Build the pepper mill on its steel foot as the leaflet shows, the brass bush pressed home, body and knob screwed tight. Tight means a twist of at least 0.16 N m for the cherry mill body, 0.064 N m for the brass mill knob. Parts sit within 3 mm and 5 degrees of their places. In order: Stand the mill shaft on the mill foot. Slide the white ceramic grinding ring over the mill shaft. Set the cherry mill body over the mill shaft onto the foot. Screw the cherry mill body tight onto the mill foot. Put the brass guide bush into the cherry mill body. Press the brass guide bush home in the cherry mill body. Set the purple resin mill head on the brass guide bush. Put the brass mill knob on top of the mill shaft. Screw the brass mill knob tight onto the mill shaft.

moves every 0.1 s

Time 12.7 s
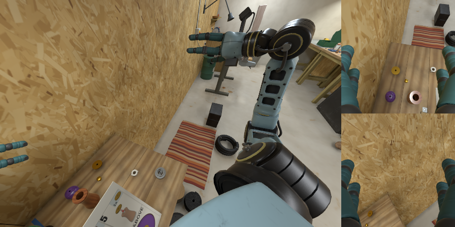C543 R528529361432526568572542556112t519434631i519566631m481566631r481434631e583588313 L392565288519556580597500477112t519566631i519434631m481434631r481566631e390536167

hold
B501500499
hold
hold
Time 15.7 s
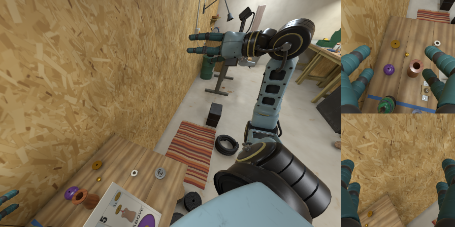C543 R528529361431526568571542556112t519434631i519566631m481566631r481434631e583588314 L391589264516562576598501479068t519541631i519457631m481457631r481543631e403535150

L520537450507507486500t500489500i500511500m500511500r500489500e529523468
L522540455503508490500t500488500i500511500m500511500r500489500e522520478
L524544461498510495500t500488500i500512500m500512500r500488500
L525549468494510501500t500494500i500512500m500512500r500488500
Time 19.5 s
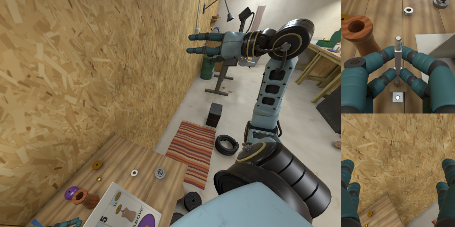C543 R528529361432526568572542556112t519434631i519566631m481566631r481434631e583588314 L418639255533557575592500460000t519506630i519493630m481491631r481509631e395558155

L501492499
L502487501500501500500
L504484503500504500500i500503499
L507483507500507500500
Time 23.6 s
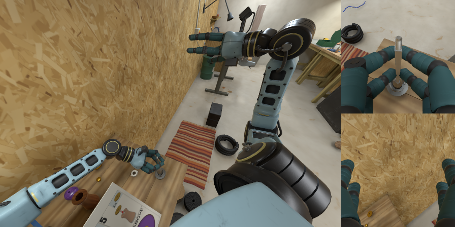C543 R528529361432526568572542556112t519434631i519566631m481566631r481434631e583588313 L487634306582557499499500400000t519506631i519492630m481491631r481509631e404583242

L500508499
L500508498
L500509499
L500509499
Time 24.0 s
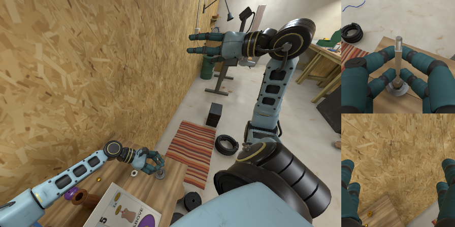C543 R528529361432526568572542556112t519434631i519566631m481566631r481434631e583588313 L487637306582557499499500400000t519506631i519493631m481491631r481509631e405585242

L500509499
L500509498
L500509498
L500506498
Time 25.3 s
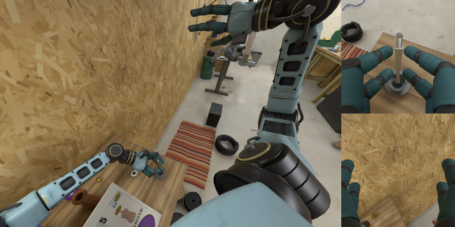C543 R528512361432527568572542556112t519434631i519566631m481566631r481434631e590571315 L487641306582557499499500400017t519517631i519484631m481484631r481516631e407587242

R501432497
R501436496 Lm500498500r500502500
R501445497
R501463497
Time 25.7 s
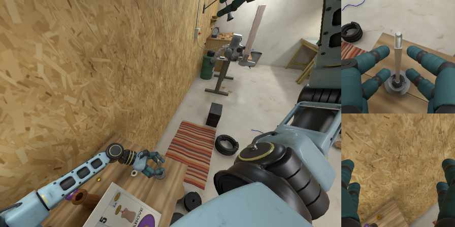C543 R528492361432527568572542555112t519434631i519566631m481566631r481434631e599545307 L487641307582557499499500400022t519519631i519481631m481481631r481519631e407587242

L499499499
R500493499 L494494500
L489488500e492490499
L483481499
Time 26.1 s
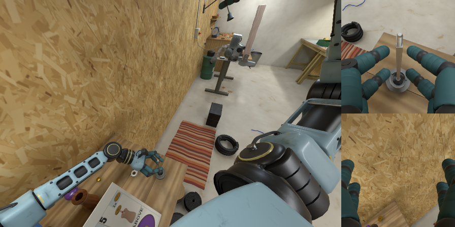C543 R528489361432526568572542556112t519434631i519566631m481566631r481434631e600540304 L485639307582557499499500400022t519519631i519481631m481481631r481519631e406586242

L478477497
L467476495501499499500
L458479491501498499500
L454489479501497498500
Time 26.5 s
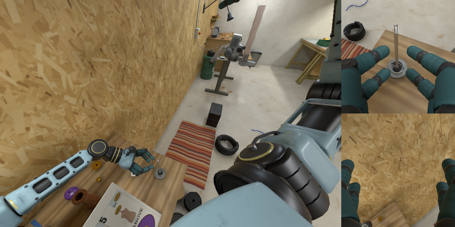C543 R528489361431526568571542556112t519434631i519566631m481566631r481434631e600540304 L473631305582557501501501400022t519519631i519481631m481481631r481519631e399582238

L454500467501495497500e470496456
L455505458501490497500e469498443
L455503454501486498500e470494434
L457495452500483500500e474488430
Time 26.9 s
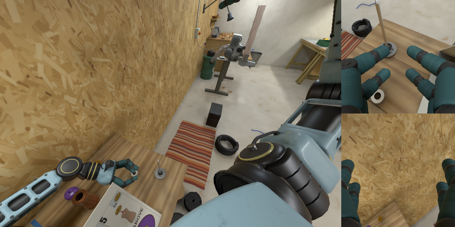C543 R528489361431526568571542556112t519434631i519566631m481566631r481434631e600540304 L458632292583555512513502401022t519519631i519481631m481481631r481519631e388580219

L460488452499483501500e479480429
L466485455498486502500
L473485461497489502500
L483490474
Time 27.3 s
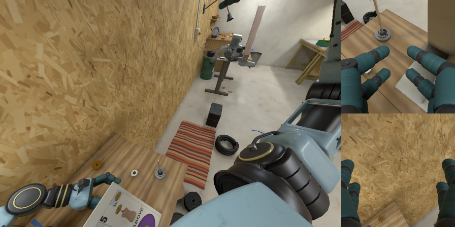C543 R528489361431526568571542556112t519434631i519566631m481566631r481434631e600540305 L446627279578557525530501405022t519519631i519481631m481481631r481519631e382573197

hold
L498498495
hold
hold
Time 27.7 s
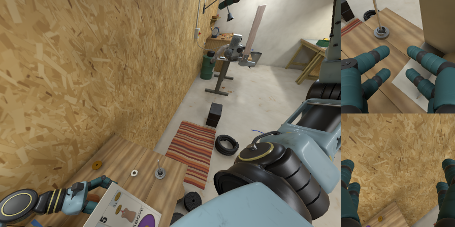C543 R528489361431526568572542556112t519434631i519566631m481566631r481434631e600540304 L445626277578557525531500405022t519519631i519481631m481481631r481519631e382571193

hold
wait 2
R500499497
hold
hold
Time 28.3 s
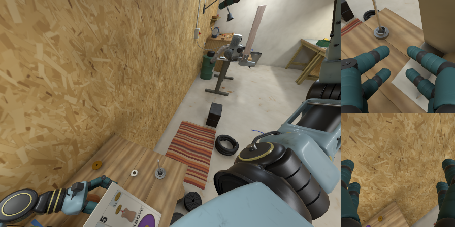C543 R528489361431526568571542556112t519434631i519566631m481566631r481434631e600540304 L445626277578557525531500405022t519519631i519481631m481481631r481519631e382571193

R499499497
R493502497497497503500
R483507495492493508500
R471512493485488515500
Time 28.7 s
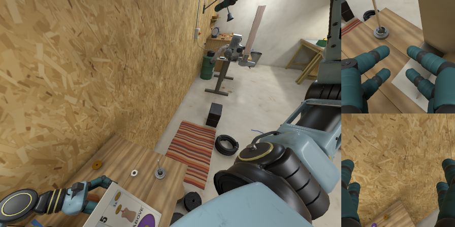C543 R525490360427526563566549557112t519434631i519566631m481566631r481434631e600540305 L445626277578557525531500405022t519519631i519481631m481481631r481519631e382571193

R459517488476483521500
R450519483466478528500
R445518477455475535500
R445514474442473540500
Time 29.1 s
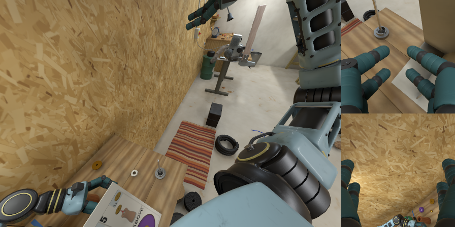C543 R507496354407517533530587540112t519434631i519566631m481566631r481434631e598545308 L445626277578557525531500405022t519519631i519481631m481481631r481519631e382571193

R448509476429471544500
R454505484416471545500e491528514 Le500501500
R461505499403472545500e489532516
R465512518392473542500e485534517 L500500499
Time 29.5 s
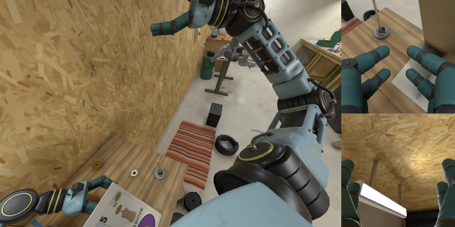C543 R491497349402479501481582446112t519434631i519566631m481566631r481434631e596553312 L445626277578557525531500405022t519519631i519481631m481481631r481519631e382572193

R465530537382474537500e483535516
R461556551375476531500e481535515
R454588552371479524500
R446620540371483515500
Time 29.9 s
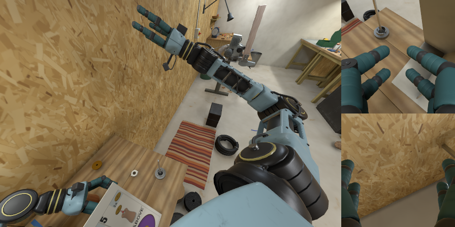C543 R478517366412461527497449414112t519434631i519566631m481566631r481434631e590565317 L445626277578557525531500405022t519519631i519481631m481481631r481519631e382572192

R442647515373486506500
R444662482378489496500
R452664447386492487500
R465653418397493479500e481520506
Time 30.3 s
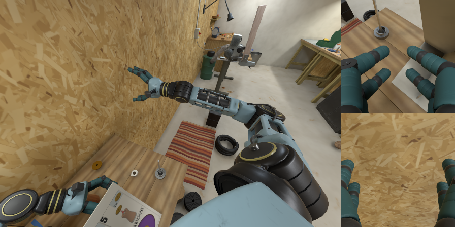C543 R459571361408515536499407537112t519434631i519566631m481566631r481434631e583575320 L445626277578557525531500405022t519519631i519481631m481481631r481519631e382572192

R480632399411493473500e482516506
R495606393425493470500e484511506
R506580398438492471500e485511504
R513556413452493474500e487510503
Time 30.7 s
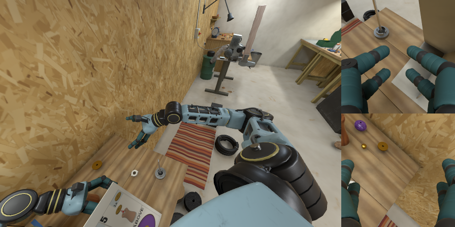C543 R457608326419558495475472593112t519434631i519566631m481566631r481434631e579580321 L445626277578557525531500405022t519519631i519481631m481481631r481519631e382572192

R514536434466494480500e490508502
R511520458479495486500
R506509479
hold
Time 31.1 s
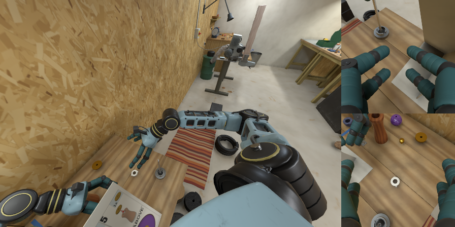C543 R460615312429566476468500595112t519434631i519566631m481566631r481434631e576582322 L445626277578557525531500405022t519519631i519481631m481481631r481519631e382572193

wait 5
R501500500
hold
R501500500
hold
hold
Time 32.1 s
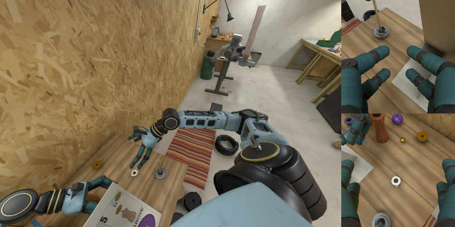C543 R461615312429566476468500595112t519434631i519566631m481566631r481434631e576582322 L445626277578557525531500405022t519519631i519481631m481481631r481519631e382572192

R497510498500497503500t500507500i500493500m500493500r500507500
R494521497499494506500t500512500i500488500m500488500r500512500
R493536497498492508500t500512500i500488500m500488500r500512500
R494546499497491508500t500511500i500489500m500489500r500511500
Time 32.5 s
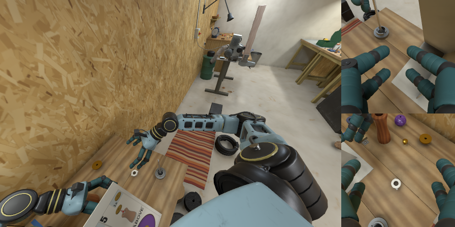C543 R459622312427562471462499593096t519445631i519556631m481556631r481444631e575586320 L445626277578557525531500405022t519519631i519481631m481481631r481519631e382572193

R496553499496490507500t500511500i500489500m500489500r500511500
R498555499496490506500t500511500i500489500m500489500r500511500
R500550497497491505500t500511500i500489500m500489500r500511500
R501542497498492504500t500511500i500489500m500489500r500511500
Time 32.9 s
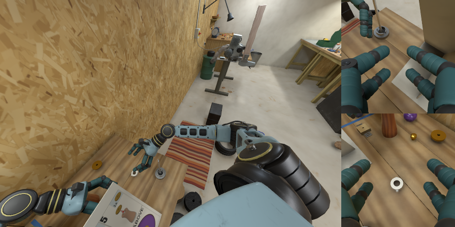C543 R458639311427555459451501587071t519457631i519545631m481545631r481455631e571595316 L445626277578557525531500405022t519519631i519481631m481481631r481519631e382572192

R501527497t500504500i500491500m500490500r500509500
R501514498t500504500i500496500m500496500r500504500
Rt500500499i500500499m500500499r500500499
Rt500507499i500492499m500492499r500508499
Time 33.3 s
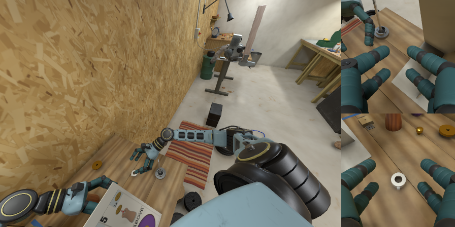C543 R458647311428553455448500585058t519463631i519538631m481537631r481463631e569599314 L445626277578557525531500405022t519519631i519481631m481481631r481519631e382572192

Rt500501500i500499500m500499500r500501500
Rt500507500i500489499m500488499r500511499
R498503498t500501500i500498500m500499500r500502500
R493511495501499500500t500509499i500487498m500487498r500513498
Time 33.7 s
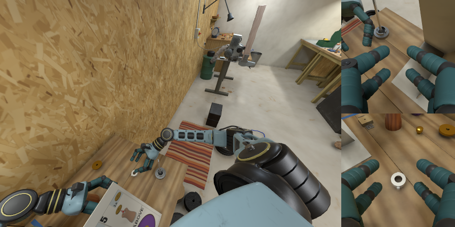C543 R457647311428553455448500585046t519469631i519531631m481530631r481469631e569599314 L445626277578557525531500405022t519519631i519481631m481481631r481519631e382572192

R488519492t500501500i500499500m500499500r500501500
R485525490t500508499i500488498m500487498r500512498
R485525489t500498501i500504501m500504501r500496501
R487523490i500504501
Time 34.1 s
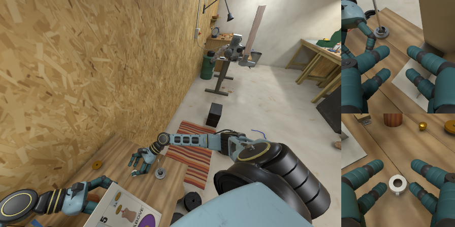C543 R453654308428553455447500585033t519474630i519524630m481523630r481476630e563603312 L445626277578557525531500405022t519519631i519481631m481481631r481519631e382572192

R491517493
Rt500498500
R499503498
hold
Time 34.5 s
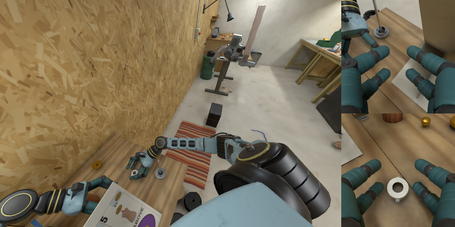C543 R450659306428553455447500585043t519470631i519530631m481530631r481470631e560606311 L445626277578557525531500405022t519519631i519481631m481481631r481519631e382572192

Rt500505500i500495500m500495500r500505500
hold
Rt500505500i500495500m500495500r500505500
Rt500505500i500495500m500495500r500505500
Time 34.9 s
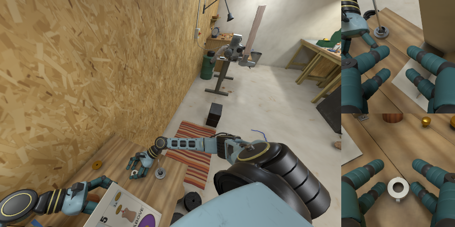C543 R450659306428553455447500585035t519475631i519526631m481526631r481474631e560606311 L445626277578557525531500405022t519519631i519481631m481481631r481519631e382572192

Rt500503499i500495499m500495499r500505499
Rt500513496i500481494m500481494r500519494
Rt500505499i500493498m500493498r500507498
Rt500511496i500484494m500481493r500519493
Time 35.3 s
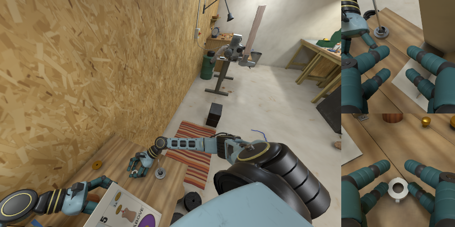C543 R450659306428553455447500585013t519484629i519514628m481522631r481478631e560606311 L445626277578557525531500405022t519519631i519481631m481481631r481519631e382572192

Rt500495503i500508503m500499501r500501501
Rt500494502i500508503
hold
Rr500503500
